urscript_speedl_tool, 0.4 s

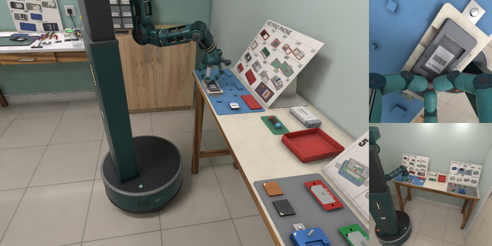R 131 458 971, -1 100 0, -97 0 -25, 10, tips 0 -14 136, 11 7 137, -12 7 137. Base. Camera 482, 1 59 81, 100 -2 0

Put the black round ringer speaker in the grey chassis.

speedl(in_tool([-0.005, 0.006, 0.008, 0.00, 0.00, 0.00]), a=5)
rq_move(255)
set_thumb([0.000, 0.000, 0.000])
set_index([0.000, 0.000, 0.000])
set_middle([0.000, 0.000, 0.000])
set_base([0.000, 0.000, 0.000])
